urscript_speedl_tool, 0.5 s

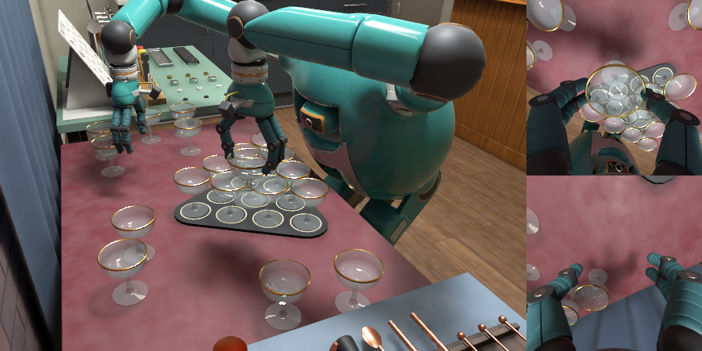R -309 434 953, 1 100 -1, -13 -1 -99, 91, tips 0 -55 146, 12 54 147, -12 54 147. L -20 360 702, 0 100 -1, -84 0 54, 72, tips 0 47 145, 12 -42 146, -12 -42 146. Base. Camera 1290, 1 49 87, 100 -1 0

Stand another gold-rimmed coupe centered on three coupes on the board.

speedl(in_tool([-0.168, -0.097, 0.014, -0.01, 0.00, 0.34]), a=5) # right
rq_move(69) # right
set_thumb([0.000, 0.000, 0.000]) # right
set_index([0.000, 0.000, 0.000]) # right
set_middle([0.000, 0.000, 0.000]) # right
speedl(in_tool([-0.175, 0.123, -0.036, -0.01, -0.01, 0.61]), a=5) # left
rq_move(141) # left
set_thumb([0.000, 0.000, 0.000]) # left
set_index([0.000, 0.000, 0.000]) # left
set_middle([0.000, 0.000, 0.000]) # left
set_base([0.000, 0.000, 0.000])
